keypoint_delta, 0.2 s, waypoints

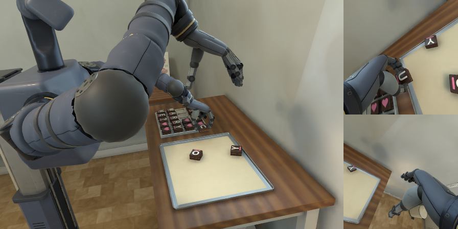R 82 194 606, 0 100 0, 100 0 5, 96, tips 15 -12 123, 21 106 124, 4 106 125, -13 107 122, -28 104 102. L 87 525 1012, 1 100 0, -98 1 -21, 38, tips 15 -20 124, 24 -73 125, 6 -73 125, -10 -41 61, -22 -41 55. Camera 601, -4 41 91, 99 10 0

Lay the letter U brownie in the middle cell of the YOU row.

R500500499 L487501560518499488477500512t500497500i500502500m500502500r500500500l500500500
